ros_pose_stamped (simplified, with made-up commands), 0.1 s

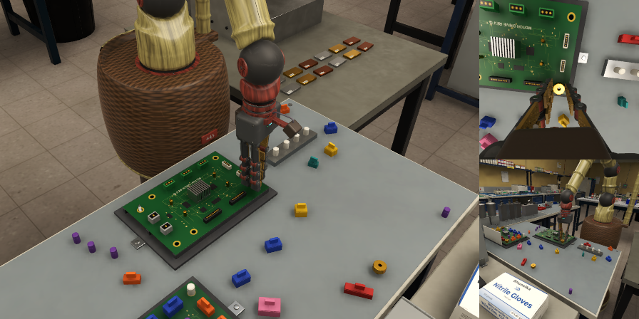R 506 -134 938, 0 0 -100, -16 99 0, 26. Base. Camera 994 -690 1610, -53 55 -65, 71 70 1
pose: {position: {x: 0.5059, y: -0.1337, z: 0.9377}, orientation: {x: -0.083, y: 0.997, z: 0.001, w: 0.000}}
gripper: {position: 0.0255}
base: {forward: 0.0000, left: 0.0000, turn_left: 0.000}

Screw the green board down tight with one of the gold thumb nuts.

pose: {position: {x: 0.5059, y: -0.1332, z: 0.9383}, orientation: {x: -0.204, y: 0.979, z: 0.002, w: 0.000}}
gripper: {position: 0.0377}
base: {forward: 0.0002, left: 0.0000, turn_left: 0.000}
